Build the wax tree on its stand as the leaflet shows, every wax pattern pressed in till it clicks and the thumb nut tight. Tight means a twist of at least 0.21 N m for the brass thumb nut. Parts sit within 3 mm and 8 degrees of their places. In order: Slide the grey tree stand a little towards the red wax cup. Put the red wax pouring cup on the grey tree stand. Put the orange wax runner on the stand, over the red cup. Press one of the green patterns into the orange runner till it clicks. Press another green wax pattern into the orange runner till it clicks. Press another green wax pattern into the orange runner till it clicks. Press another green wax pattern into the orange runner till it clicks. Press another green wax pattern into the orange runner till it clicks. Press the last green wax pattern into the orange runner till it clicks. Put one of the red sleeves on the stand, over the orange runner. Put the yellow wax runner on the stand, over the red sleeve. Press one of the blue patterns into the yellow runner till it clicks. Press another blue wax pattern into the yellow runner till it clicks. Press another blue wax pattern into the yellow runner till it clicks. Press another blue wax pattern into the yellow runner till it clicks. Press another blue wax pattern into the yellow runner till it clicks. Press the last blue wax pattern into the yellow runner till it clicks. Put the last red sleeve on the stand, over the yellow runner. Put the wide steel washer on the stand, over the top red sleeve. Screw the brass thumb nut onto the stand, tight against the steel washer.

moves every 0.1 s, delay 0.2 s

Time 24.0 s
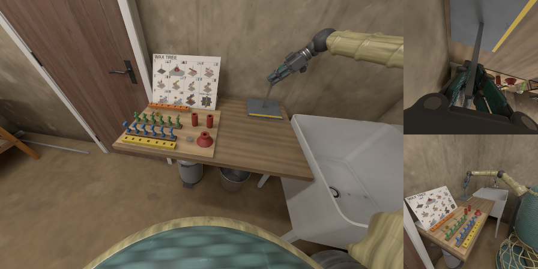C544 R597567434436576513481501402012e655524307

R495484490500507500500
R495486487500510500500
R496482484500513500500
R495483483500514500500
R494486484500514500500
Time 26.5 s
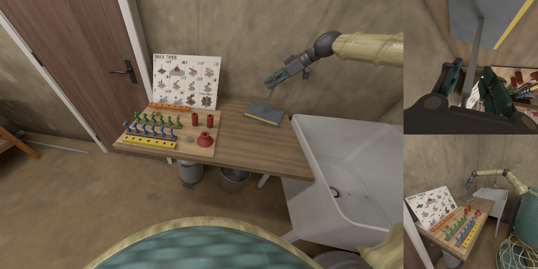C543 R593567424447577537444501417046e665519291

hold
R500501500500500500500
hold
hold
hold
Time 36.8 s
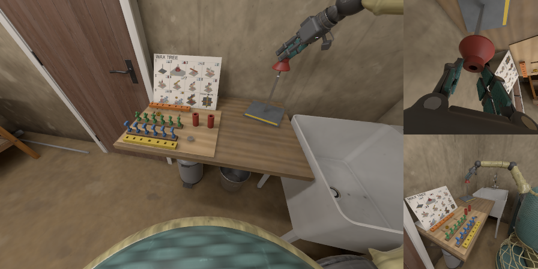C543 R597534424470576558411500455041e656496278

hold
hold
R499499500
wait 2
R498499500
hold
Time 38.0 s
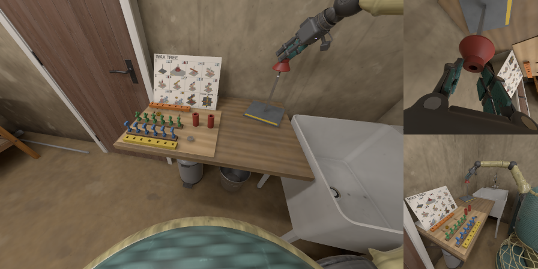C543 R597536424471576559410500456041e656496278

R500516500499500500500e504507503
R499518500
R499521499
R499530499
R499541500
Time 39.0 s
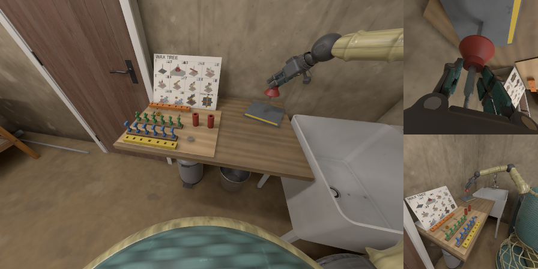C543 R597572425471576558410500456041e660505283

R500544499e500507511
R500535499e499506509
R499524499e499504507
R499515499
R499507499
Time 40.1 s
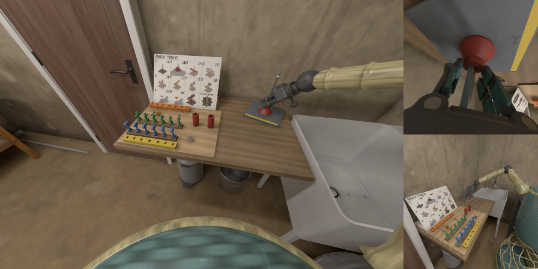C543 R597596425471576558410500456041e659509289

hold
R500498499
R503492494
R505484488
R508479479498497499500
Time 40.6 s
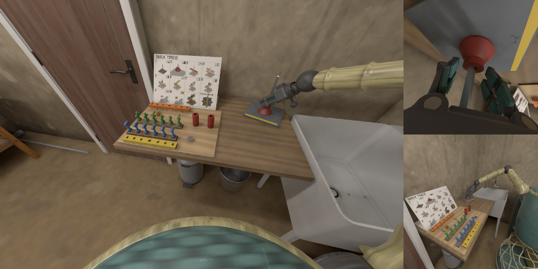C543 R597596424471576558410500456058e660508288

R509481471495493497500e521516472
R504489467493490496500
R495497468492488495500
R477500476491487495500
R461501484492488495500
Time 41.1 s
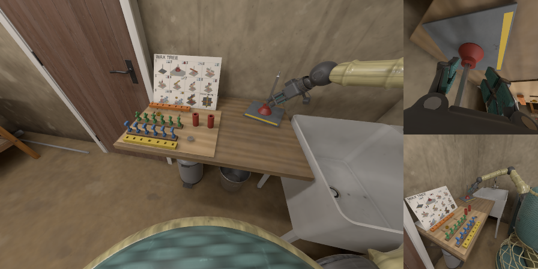C543 R600588411469581550416500446058e668514276

R450502493493490494500e476478528
R446501499495491495488
R447501503495492496500
R449502506496493497500
R448502508497494498500e466485536
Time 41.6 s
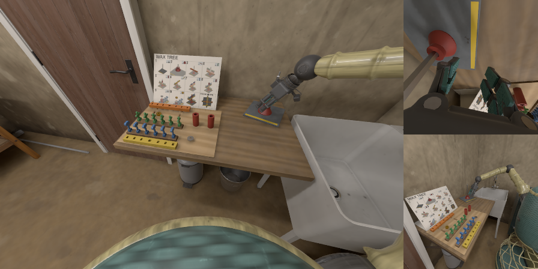C543 R578588405469589533428501431052e655502290

R447501509497494497500e465488536
R447501510497493497500
R447502511497493497500
R449502511497494497500
R450502511497494497500e460496533
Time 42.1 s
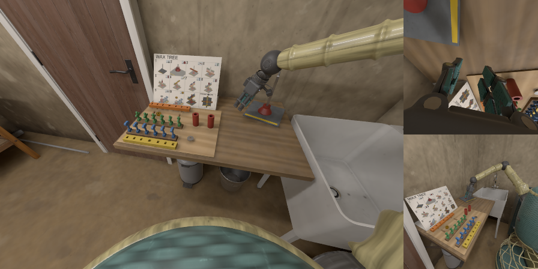C543 R549589410472593523437500422046e633494310

R449502512498494497500e459499533
R449504512498493496500e457500531
R448503512498493496500e455501530
R449503512498493496500e454503528
R450503512498493496500e453505527
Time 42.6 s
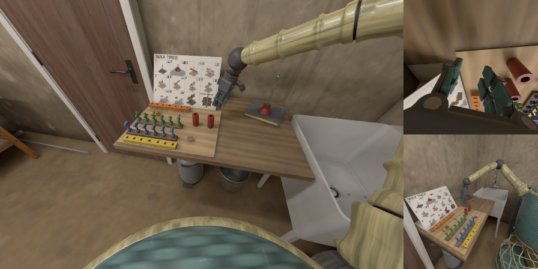C543 R521591416477596514447500415046e608493328

R449504512497492495500e452507526
R450505511497492495500e450509525
R450506511498491494500e448512523
R450507512498490493500e446515522
R451508512498490493500e444517520
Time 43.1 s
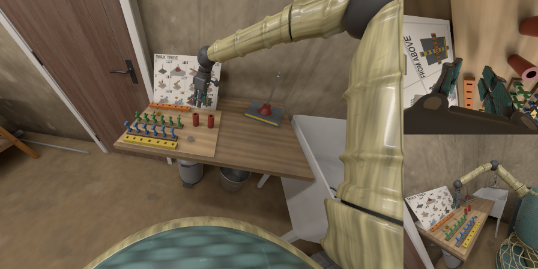C543 R493594422485599506460500408046e580497342

R457508510498490493500e449517516
R465507508499491494500e457516512
R476505506500493495500
R486504504500496497500
R493501501500498499500
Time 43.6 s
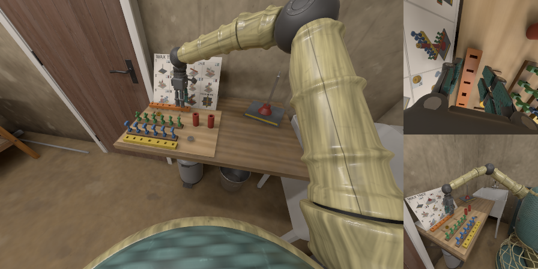C543 R470597427497600500478500403046e555506350

R498500500
hold
hold
hold
hold
R501500500
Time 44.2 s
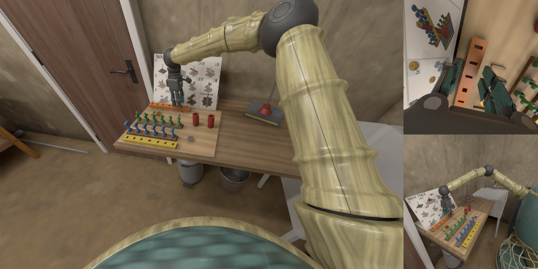C543 R467598428499600500480500402046e552507350

R502500500
hold
R500499499
hold
R499501500
R500506500
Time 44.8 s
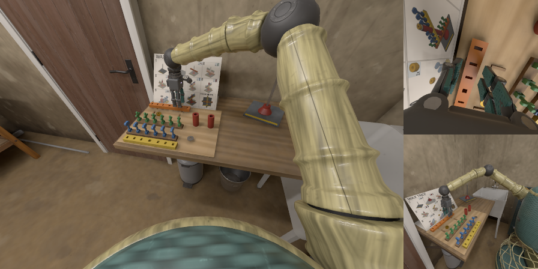C543 R468598428499600500480500402046e553507350

R500511499
R499513499
R499512499
R500509499
R500506500
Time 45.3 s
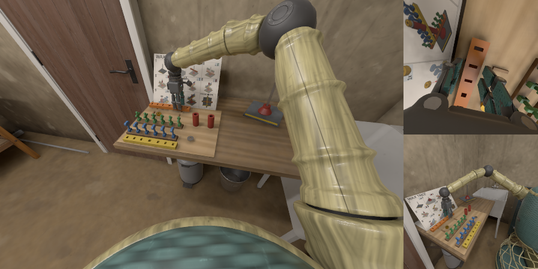C543 R467603428499600500480500402046e552509351

hold
hold
R500500500500500500460
R500500500500500500460
R500500500500500500460
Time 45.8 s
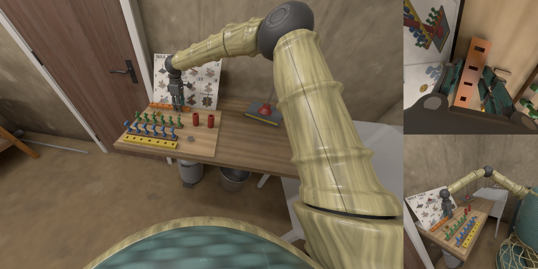C543 R467605428499600500480500402044e552509352

R500499500500500500490
R500499500500500500490
R500499500501500500490
hold
R500499499500500500500
hold
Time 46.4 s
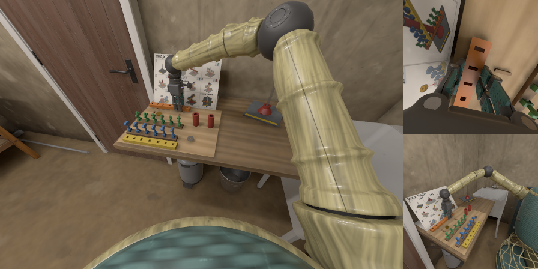C543 R467605428499600501480501402034e552509351

R500500500
hold
hold
R500490500
R503480499500501500500e505492496
R516472497500502500500e516486492
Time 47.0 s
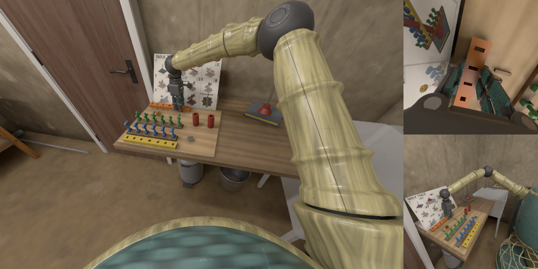C543 R467604428500600500480500402034e552508351

R530469496500503500500e527481489
R541470496500504500500e536480487
R547474495500504500500
R550476494499504500500
R550476494499503500500
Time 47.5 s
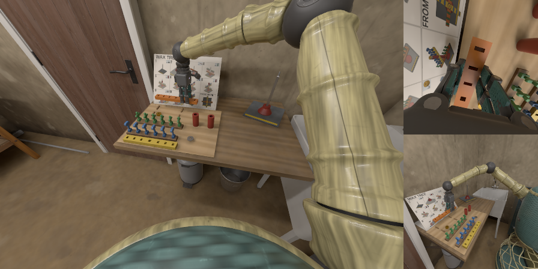C543 R485589426500600501475501403034e567499345

R550476494500503500500e540487482
R550476494500503500500
R550476495499503500500
R550475495499503500500
R550475495500503500500e537492480
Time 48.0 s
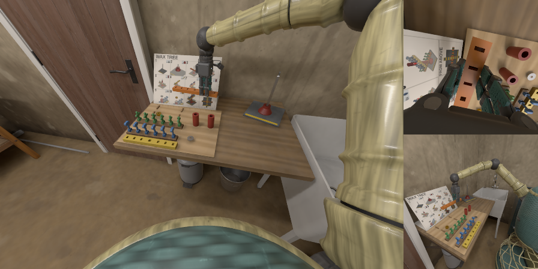C543 R512576423499600501469501405034e589491334

R550476494500502500500e537495480
R550476495500502500500e533496479
R550477495500503499500e531496478
R550477494500503499500e530497479
R551477494499503500500e530498479
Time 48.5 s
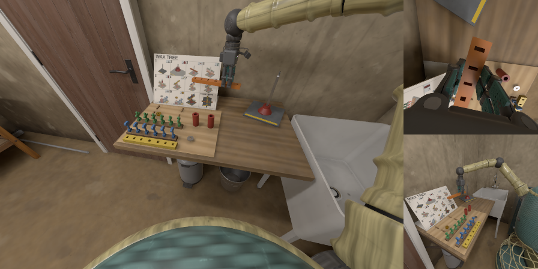C543 R540563420499600501464501407034e608487323

R551477495499503500500e528500479
R551477495500503500500e527500479
R551478494500503499500e525501479
R551478495500503499500e523502480
R551480495500504500500e522503481
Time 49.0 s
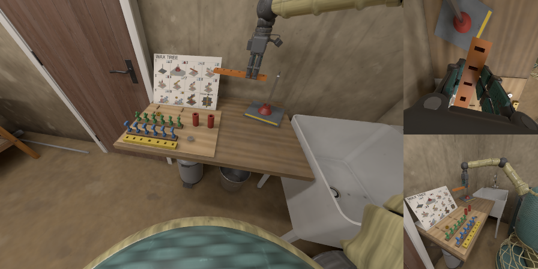C543 R568551417499600501459500409034e624487311

R552481495500504500500e522504482
R554484495500505499500e522505483
R553490496500506499500e521507485
R547498497500506500500
R541504498500505500500
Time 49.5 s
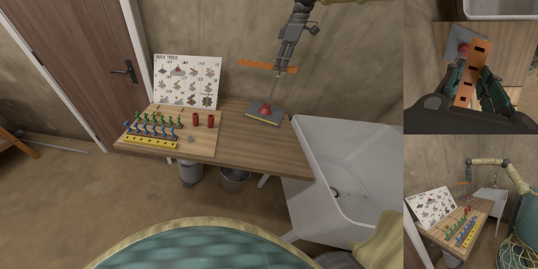C543 R597543415499600501451500413034e637490301

R528505499500504499500
R515504500500503499500
R505501500
R501500499
hold
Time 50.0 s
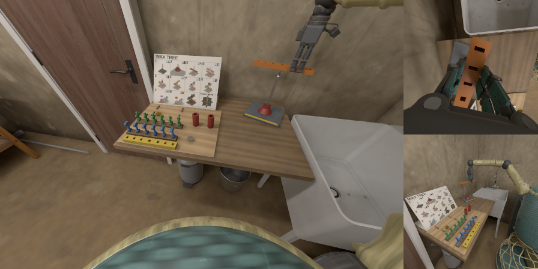C543 R611545415500600501445500416034e642493298

hold
hold
hold
R498498500
hold
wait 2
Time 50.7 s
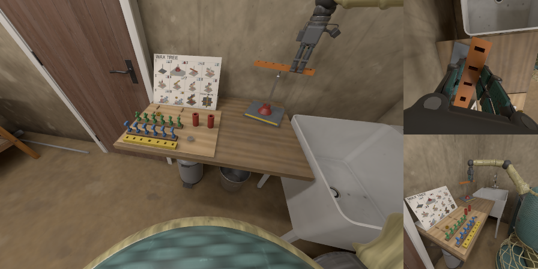C543 R611545415500600501445500416034e641493298

R499505500
R499512500
R499516500
R499516500
R500517499e507508501
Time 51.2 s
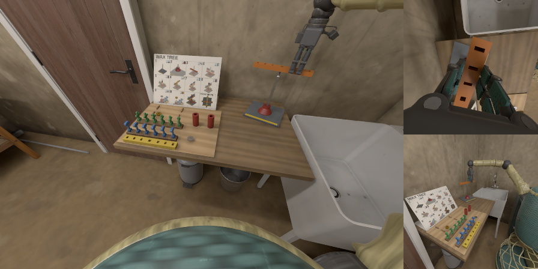C543 R610549415500600501445500416034e642494299

R499521499e508510501
R499532500e508511503
R499542500e509513504
R499548500e509515505
R499549500e508516506
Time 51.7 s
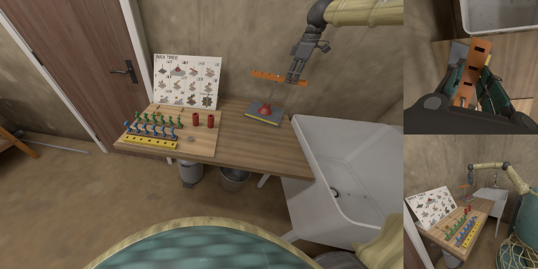C543 R610563415500600501445501416034e646499300

R499548499e508515506
R499544499e507514506
R499534500
R499524500
R499514499
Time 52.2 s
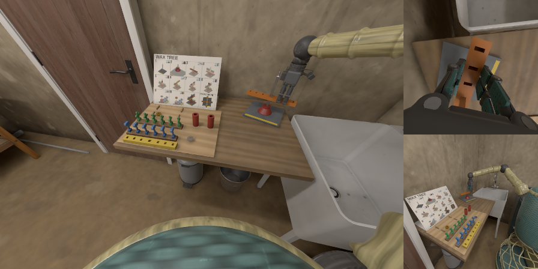C543 R610589415500600501445500416034e649507304

R499507499
hold
R499500500
hold
hold
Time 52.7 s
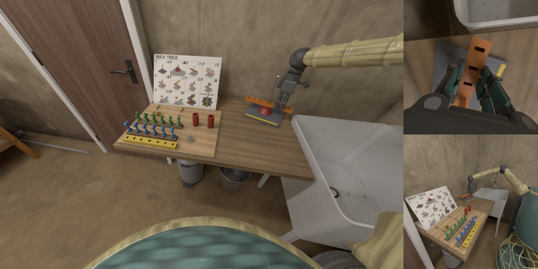C543 R610595415499600501445500416034e649508305

R499500499500500500514
R499500499500500500512
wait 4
R500499500
hold
R499494500
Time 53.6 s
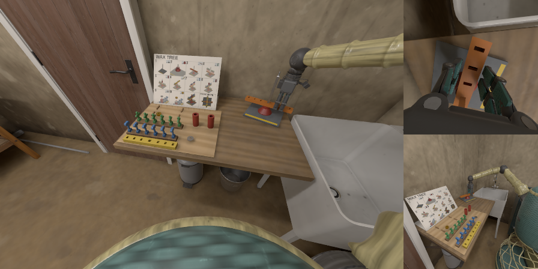C543 R610595415499600501445500416046e649508305

R499484500500501500500
R496478495502504502500
R490478488504509504500e511497481
R481484480505513506500
R469491475505515507500
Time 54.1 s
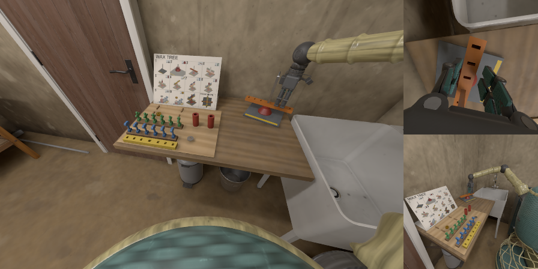C543 R609588413496600504440501420046e651506300

R457496476505514506500
R449496481505513506500e497488489
R447496487505511505478e491486497
R446497490505510504500e484482502
R444497492505510504500e479479506
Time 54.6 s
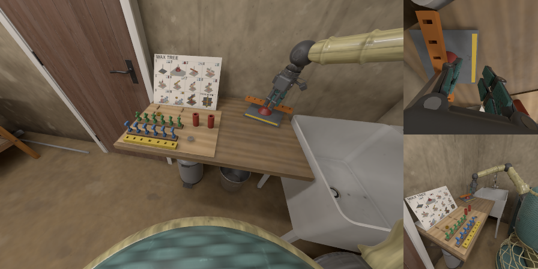C543 R586585402488598516421500438043e652500292

R444496492504509504500e475477508
R445496492504508503500e470475509
R445498492504508503500e467475509
R444498492505508503500e463473509
R445497491505508503500e458471507
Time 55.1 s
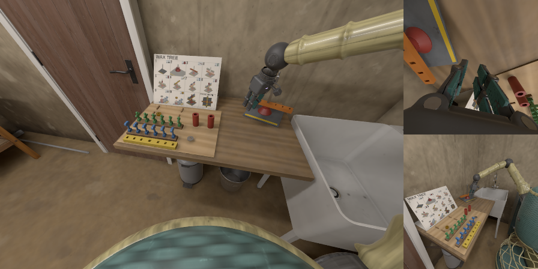C543 R556583397486595526412500453024e636486296

R446497490505508503500e452470505
R445498489505509503500e446469504
R445498490505509502500e440468502
R445499490505509502500e433468499
R445499490506510502500e436475499
